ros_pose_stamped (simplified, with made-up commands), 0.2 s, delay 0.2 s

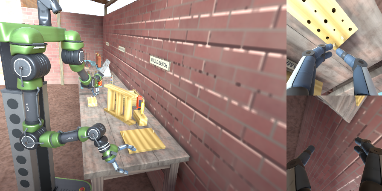R 555 -218 115, 81 30 -50, 17 69 70, 104, tips 0 -61 145, 12 60 147, -12 60 147. L 25 879 76, 0 0 -100, -87 50 0, 8, tips 0 13 145, 12 -12 147, -12 -12 146. Base. Camera 626 -1017 745, -3 95 -31, 99 6 8
right_pose: {position: {x: 0.5554, y: -0.2181, z: 0.1147}, orientation: {x: 0.250, y: 0.828, z: 0.303, w: 0.400}}
right_gripper: {position: 0.1038}
right_thumb: {thumb_x: 0.0000, thumb_y: -0.0611, thumb_z: 0.1454}
right_index: {index_x: 0.0115, index_y: 0.0599, index_z: 0.1469}
right_middle: {middle_x: -0.0115, middle_y: 0.0597, middle_z: 0.1466}
left_pose: {position: {x: 0.0250, y: 0.8793, z: 0.0755}, orientation: {x: -0.501, y: 0.865, z: 0.000, w: 0.001}}
left_gripper: {position: 0.0079}
left_thumb: {thumb_x: 0.0000, thumb_y: 0.0130, thumb_z: 0.1453}
left_index: {index_x: 0.0115, index_y: -0.0118, index_z: 0.1469}
left_middle: {middle_x: -0.0115, middle_y: -0.0121, middle_z: 0.1464}
base: {forward: 0.0000, left: 0.0000, turn_left: 0.000}

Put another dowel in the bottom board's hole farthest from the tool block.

right_pose: {position: {x: 0.5556, y: -0.2182, z: 0.1146}, orientation: {x: 0.251, y: 0.828, z: 0.303, w: 0.400}}
right_gripper: {position: 0.1042}
right_thumb: {thumb_x: 0.0000, thumb_y: -0.0605, thumb_z: 0.1459}
right_index: {index_x: 0.0115, index_y: 0.0602, index_z: 0.1469}
right_middle: {middle_x: -0.0115, middle_y: 0.0600, middle_z: 0.1465}
left_pose: {position: {x: 0.0235, y: 0.8790, z: 0.0620}, orientation: {x: -0.502, y: 0.865, z: -0.001, w: 0.001}}
left_gripper: {position: 0.0081}
left_thumb: {thumb_x: 0.0000, thumb_y: 0.0131, thumb_z: 0.1452}
left_index: {index_x: 0.0115, index_y: -0.0117, index_z: 0.1469}
left_middle: {middle_x: -0.0115, middle_y: -0.0122, middle_z: 0.1463}
base: {forward: 0.0000, left: -0.0001, turn_left: 0.000}
